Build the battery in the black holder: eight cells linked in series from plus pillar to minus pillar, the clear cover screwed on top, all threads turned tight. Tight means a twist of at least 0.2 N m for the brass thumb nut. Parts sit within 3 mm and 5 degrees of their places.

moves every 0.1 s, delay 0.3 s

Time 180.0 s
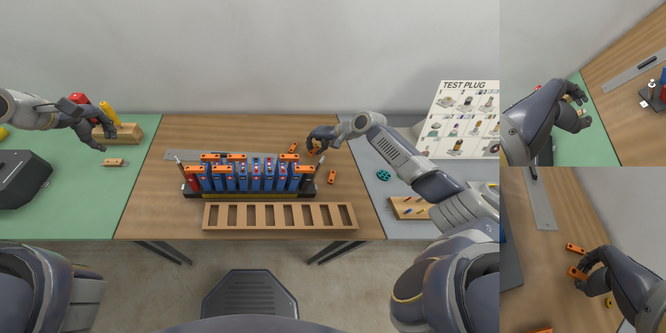C555 R565643373500600500436500577013t515533624i524561625m507561625r490541558l479540552e609590281 L404592335500600500500500400029t514475624i524431625m506431625r490460566l479461560e372553238 E500554

R479461480500513500500m499494497r499501499l500501499e508479498
R473470473500513501500e506483498
R468477470500512501500e503486501
R465483467499511500500e499490506
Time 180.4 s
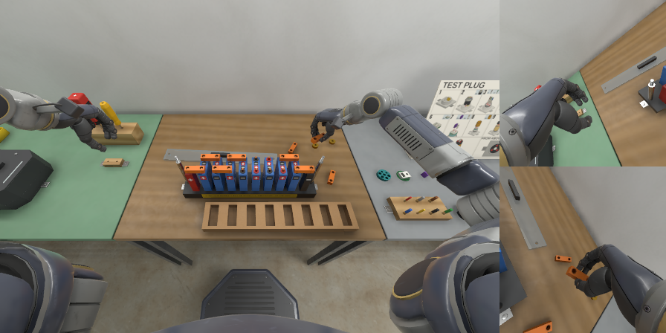C555 R562623370500600500450500587013t515533624i524561625m507561625r490542557l478541551e614579281 L404592335500600500500500400029t514475624i524431625m506431625r490460566l479461560e372553238 E500554

R464487466499511500500e497490510
R464489466500511501500
R464490466500510501500
R464491466499510500500
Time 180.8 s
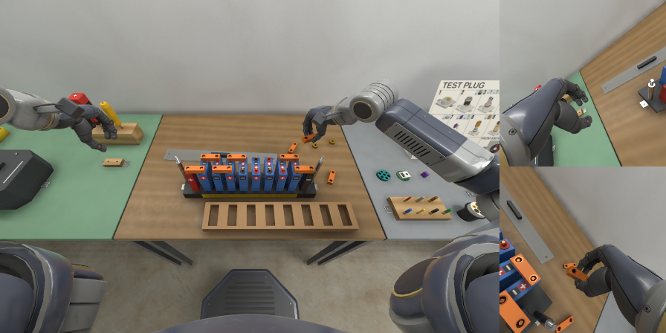C555 R549612358500600500467500594013t515533624i524561625m506561625r490542556l478542551e616573281 L404592335500600500500500400029t514475624i524431625m506431625r490460566l479461560e372553238 E500554

R464493466499511500500e479491530
R465496467500512501500e473491532
R468502469500512501500
R480512480500509500500
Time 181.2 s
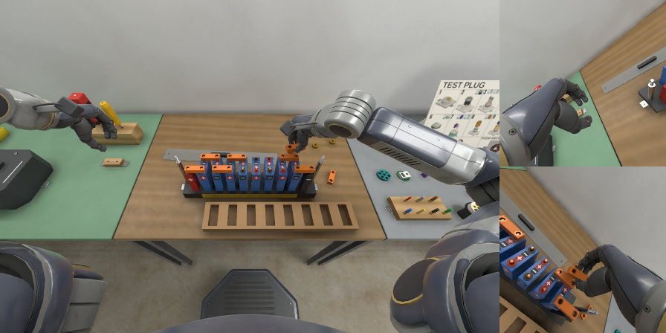C555 R533608343500600500482500598013t515533624i524561625m506561625r490542556l478542551e611569289 L404592335500600500500500400029t514475624i524431625m506431625r490460566l479461560e372553238 E500554

R493520492499506500500
R500514498
hold
Rt500512496r500501500
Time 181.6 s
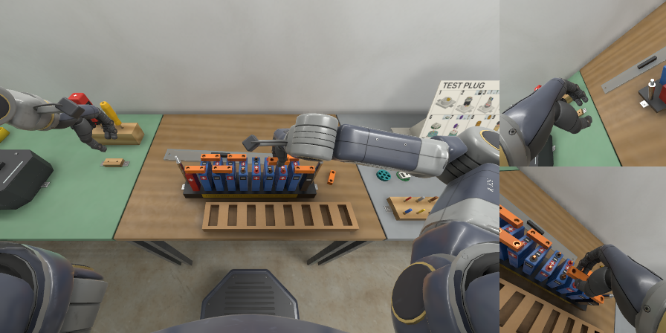C555 R521609332500600501498499600013t515533624i524561625m506561625r490542556l478542551e600568301 L404592335500600500500500400029t514475624i524431625m506431625r490460566l479461560e373553238 E500554

hold
R501500500
hold
R501501498
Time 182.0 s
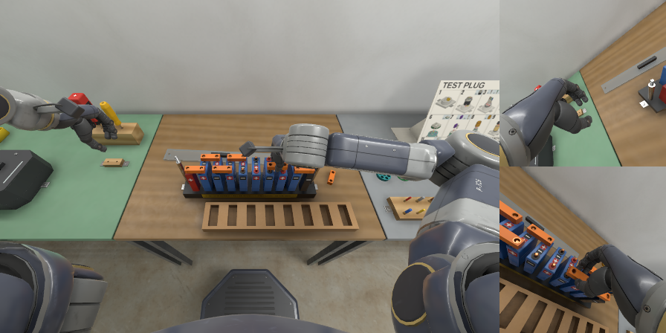C555 R520613331500600500500500600013t515533624i524561625m506561625r490543556l478542551e598570301 L404592335500600500500500400029t514475624i524431625m506431625r490460566l479461560e372553238 E500554

R501504498
R501507499
R501508499
R501509499e501501499
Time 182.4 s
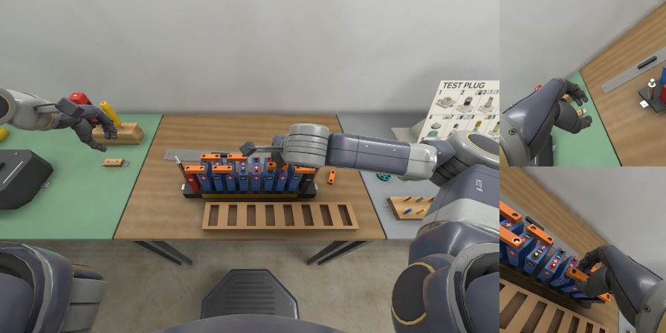C555 R520613331500600500500500600013t515533624i524561625m506561625r490543556l478542551e599570301 L404592335500600500500500400029t514475624i524431625m506431625r490460566l479461560e373553238 E500554

R501506499
hold
hold
Rt500509497i499496498m500496498
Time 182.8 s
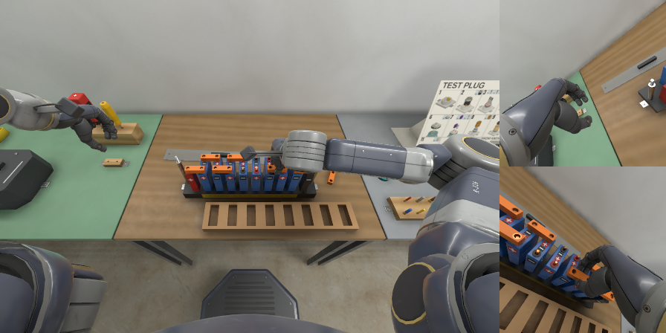C555 R520617331500600500500500600013t514533624i524561625m506561625r490543556l478542551e599572301 L404592335500600500500500400029t514475624i524431625m506431625r490460566l479461560e372553238 E500554

Rt500503499i500499499m500498499
Rt500499500i500501500m500501500
Rt500498500i500502500m500502500
R501499499t500497500i500503500m500503500
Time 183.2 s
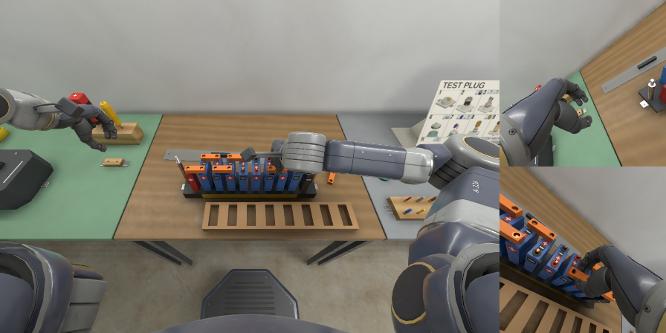C555 R520617331500600500500500600013t514533624i524561625m506561625r490543556l478542551e599572300 L404592335500600500500500400029t514475624i524431625m506431625r490460566l479461560e373553238 E500554

R501496499500499500500t500499500i500501500m500501500
R500486499500498500500t500495500i500505500m500505500r500499501l500500501
R503475500501496500500r500498503l500498504
R517473503500490500500t501496500r500499503l500499503
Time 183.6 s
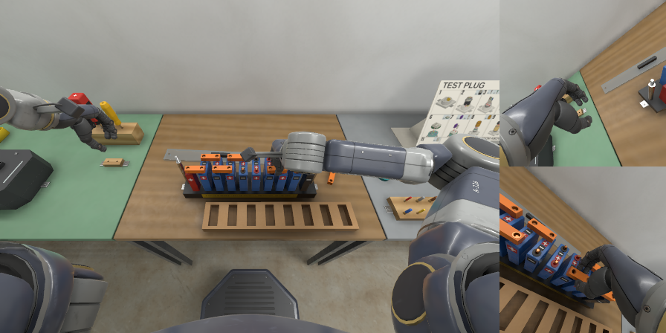C555 R520617331500600500500500600017t514531624i524563625m506563625r490543556l478542551e599572300 L404592335500600500500500400029t514475624i524431625m506431625r490460566l479461560e373553238 E500554

R533477507500485500500i500502501r500499506l500499504
R546485510500483500500l501500502e543498449
R552492512500483500500r500500503l501498504e541503442
R554496513500483500500t500499501m500501501r500500502e531506444
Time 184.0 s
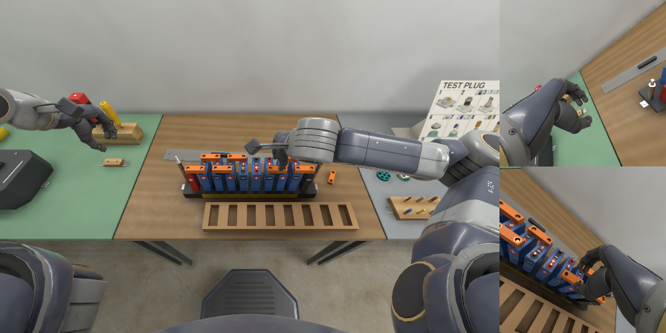C555 R522610332500600500495500600026t514526624i524568625m506568625r490542558l478541553e604568297 L404592335500600500500500400029t514475624i524431625m506431625r490460566l479461560e373553238 E500554

R553497514500483500500r500500502l501499503
R552499514500483500500r500500502
R552501513501482500500r500500502
R549508512501482499500r500499501l500500501
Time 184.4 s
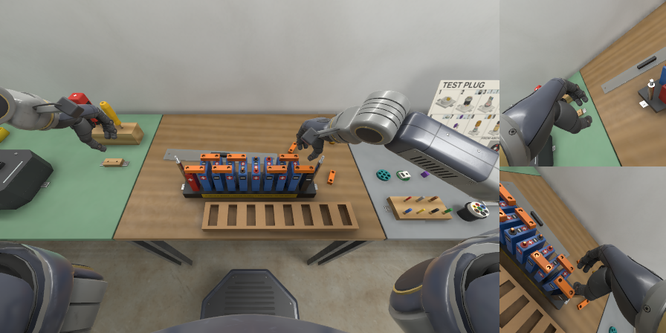C555 R544604338500600500467500594029t515525624i524569626m506569625r490541563l478539557e620568274 L404592335500600500500500400029t514475624i524431625m506431625r490460566l479461560e372553238 E500554

R544515511500481499500r500499501
R535525509500480499500e497514497
R527533506500481499500
R517542503500482499500
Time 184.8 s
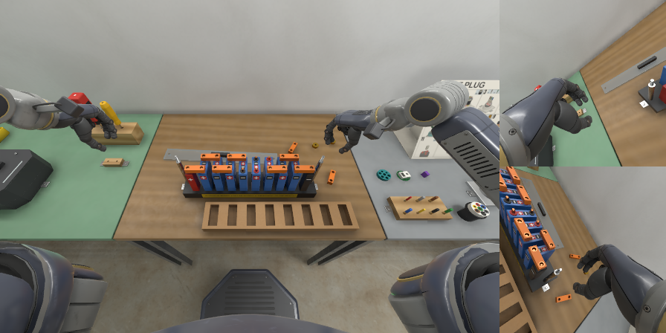C555 R566605344499600500444499583030t515524625i524569626m506570626r490541566l479539559e624575261 L404592335500600500500500400029t514475624i524431625m506431625r490460566l479461560e372553238 E500554

R508549501501482500500
R503553500501483499500e489523507
R500551500500484499500e490517509
R500542499500488499500
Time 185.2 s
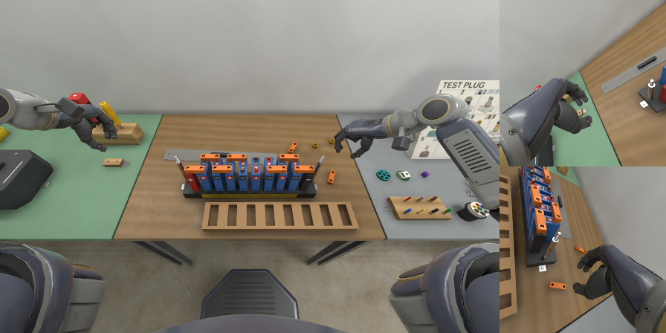C555 R578620347499600500423500564030t515524625i524569626m506570626r490540566l479539560e621583260 L404592335500600500500500400029t514475624i524431625m506431625r490460566l479461560e372553238 E500554

R500531499501492500500
R500516499501496500500
hold
hold
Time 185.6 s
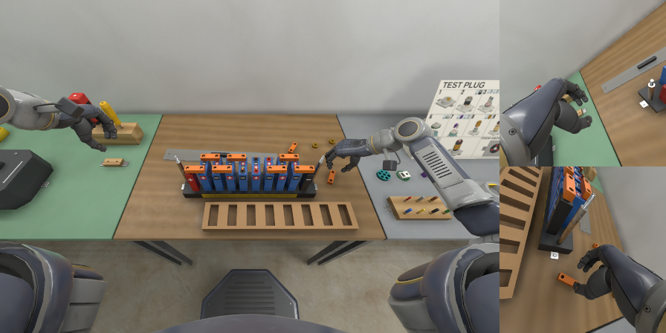C555 R579641347500600499411500545030t515524625i524569626m506570626r490540566l479539560e617592263 L404592335500600500500500400029t514475624i524431625m506431625r490460566l479461560e372553238 E500554

hold
R500508499500501500500
R499516499
R499518498500501500500
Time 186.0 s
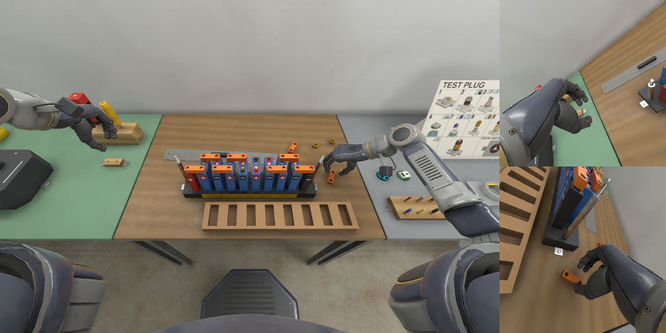C555 R579645347500600500409500542030t515524625i524569626m506570626r490540566l479539560e615594263 L404592335500600500500500400029t514475624i524431625m506431625r490460566l479461560e372553238 E500554

R500515498t500506500i500495500m500495500
R501509499t500512500i500488500m500488500
R500503499t500506499i499497499m500497499e501498502
Rt500503499i500496499m500497499
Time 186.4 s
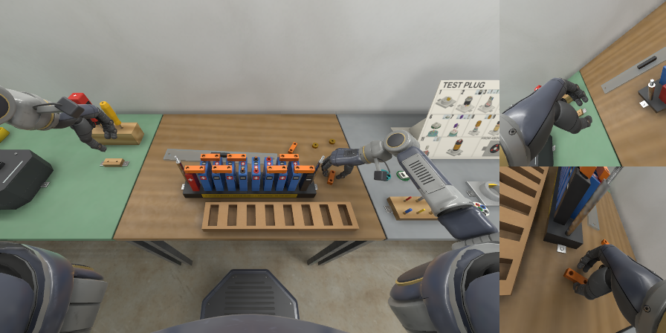C555 R579652347500600500410500543030t515524625i524569626m506569626r490540566l479539560e614596263 L404592335500600500500500400029t514475624i524431625m506431625r490460566l479461560e372553238 E500554

Rt501504499i499497499m500497499
Rt501509498i499492499m500493499r500500498l500501498
Rt501515496i499491498m500492497r500500497l501500497
Rt501516495l501500497
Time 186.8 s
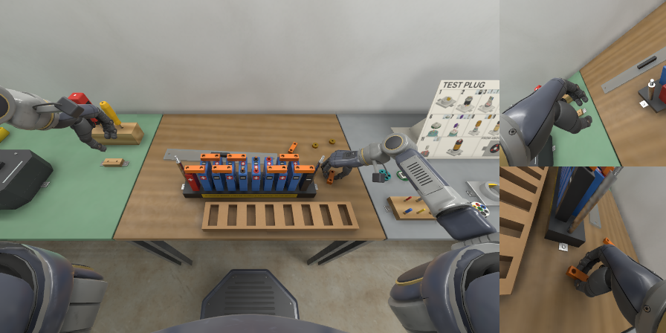C555 R579653347500600500410500543016t515531624i524562625m506563625r490540566l479539560e614597263 L404592335500600500500500400029t514475624i524431625m506431625r490460566l479461560e372553238 E500554

Rr500500497l501501497
Rr500500497l501500498
Rl500500498
R500497499m499493497r500500497l500500498
